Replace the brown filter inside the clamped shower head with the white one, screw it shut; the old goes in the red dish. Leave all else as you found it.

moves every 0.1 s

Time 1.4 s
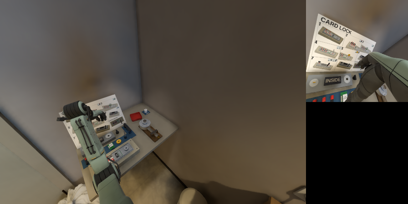C533 R406628374500600500491500600115t519487648i527625649m505626650r484626645e449637302

hold
B501500505
B503500517
B506500532
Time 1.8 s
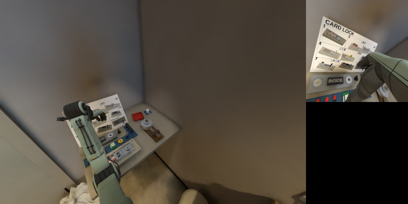C533 R406628374500600500491500600115t519487648i527625649m505626650r484626645e449637303

R498501499 B508500543
B508500546
R499500500 B507500541
B505500529
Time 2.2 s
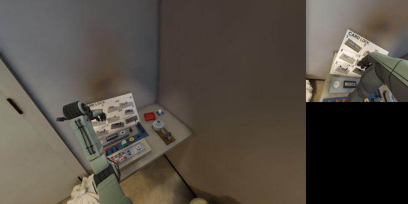C533 R406628373500600500491500600115t519487648i527625649m505626650r484626645e450637302

B503500513
R503499501 B508500502
B520500498
B533500499
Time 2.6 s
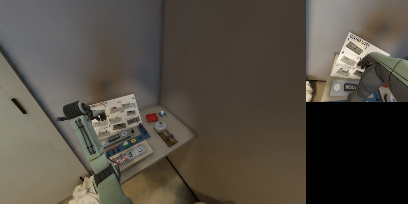C533 R406627374500600501491499600115t519487648i527625649m505626650r484626645e448637302

R499504505 B538500500
B535500500
B523500500
B509500501
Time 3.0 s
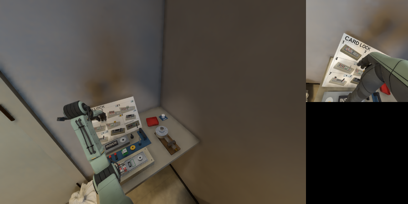C533 R406628373500600499491501600115t519487648i527625649m505626650r484626645e449637300

hold
hold
hold
hold
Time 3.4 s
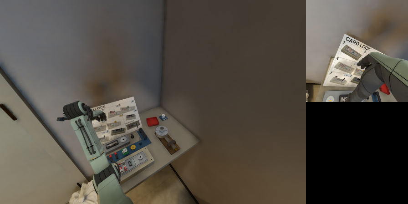C533 R406628374500600500491500600115t519487648i527625649m505626650r484626645e449637302

hold
hold
hold
hold
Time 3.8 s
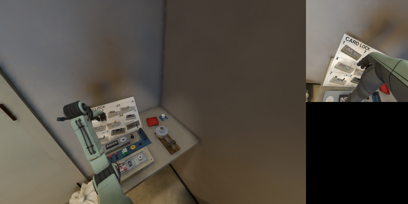C533 R406628374500600500491500600115t519487648i527625649m505626650r484626645e449637303

hold
hold
hold
Re502498498
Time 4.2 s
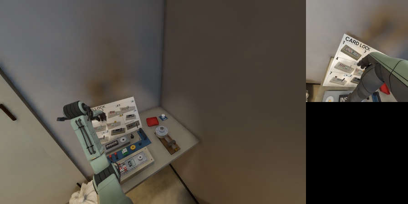C533 R406628374500600500491500600115t519487648i527625649m505626650r484626645e449637302

R500501500e504496496
Re505495494
Re505494494
Re506493493
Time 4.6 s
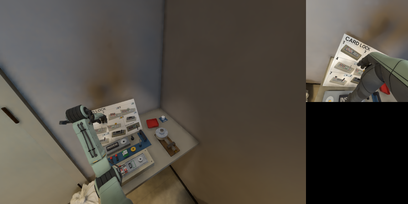C533 R406634374500600500491500600115t519487648i527625649m505626650r484626645e450641300

Re506492493
Re506491492
Re507491492
Re507490492
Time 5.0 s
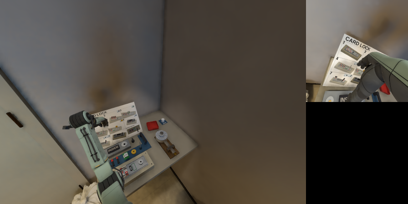C533 R406643374500600500491500600115t519487648i527625649m505626650r484626645e453646297

Re507490492
Re506490493
Re505491494
R500499500e505492495
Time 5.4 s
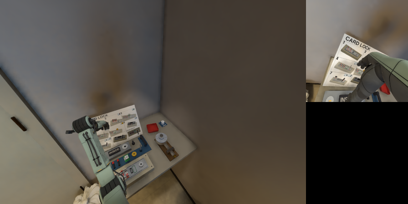C533 R406651374500600500491500600115t519487648i527625649m505626650r484626645e456649294

Re504493496
hold
Re502497498
hold
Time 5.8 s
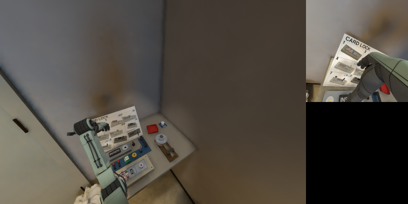C533 R406654374500600500491500600115t519487648i527625649m505626650r484626645e457651292

hold
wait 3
Ri501500500r500497500
Ri502500500m501500500r500471500
Ri503500500m502500500r501436480
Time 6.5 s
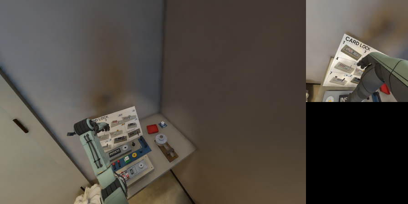C533 R406654374500600500491500600115t519487648i528625649m505626650r484618646e457650292

Rm503500500r502431450
Rr503454442
Rr502484458
Rr501497483
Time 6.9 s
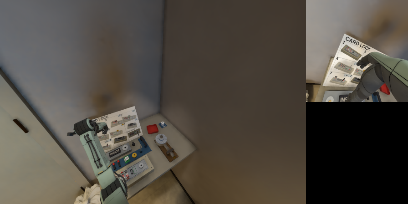C533 R406654374500600500491500600115t519487647i530625649m508626650r486548588e457650292

Rr500499493
R503500501500501500500t500502501i500495501m500498500r500501495
R511501503500505500500t500505501i500492501m500494500
R521503505500509500500t500509501i500490500m500491500
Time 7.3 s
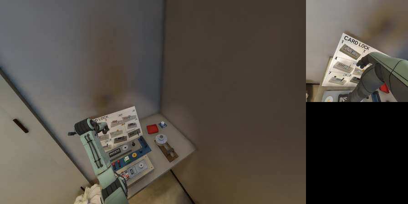C533 R408655374500600500494500600114t520488648i530620650m508623650r487548580e458651292

R532505507500513500500t500511501i500490500m500490500
R539506509500516500500t500510501i500490500m500490500
R542507511500517500500t500506500i500490500m500489500
R542507511500518499500t500504499i500489500m500489500
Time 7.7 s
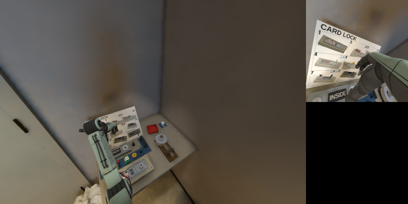C533 R424657378499600500517500599088t520502651i530607650m508610650r487548580e463653293

R541507510500518499500t500502498i500489500m500489500
R541506510500517500500t500506499i501489500m500489500
R541506510500517500500t500509500i500489500m500489500
R542507510500518499500t500510500i500489500m500489500
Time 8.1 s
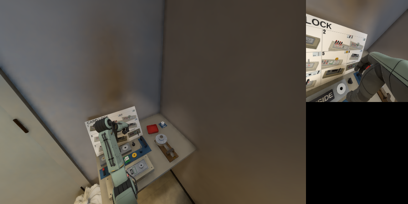C533 R443660383499600500543500590068t520507649i531593650m508596650r487548580e469655294

R541507511500518499500t500511500i500495500m500489500
R541507511500518499500t500511500i500496500m500495500
R541507510500517499500t500511500m500496500
R541507510500517499500t500501500i500499500m500499500
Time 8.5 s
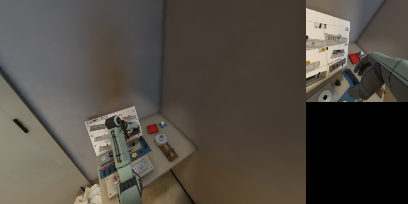C533 R462664387500600500566500575047t520520649i530586650m508587650r487548580e474655297

R542506510500518500500t500510498i500493498m500492498r500500498
R541506510500518500500t500501500i500499500m500499500r500500501
R541506511500517499500t500504500r500500501
R541507511500517499500t500508499i500498500m500498500r500500499
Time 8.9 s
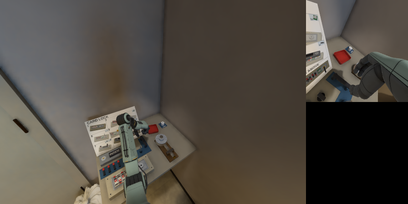C533 R480666392499600500584500555040t520525648i531584650m508584650r487548580e480653301

R541509510500517499500t501521496i499491498m500491497r500500496
R541510510500517499500t500499500i500501500m500501500r500500501
R540511510500518500500t499494501r500500502
R539513510500518500500t499489502
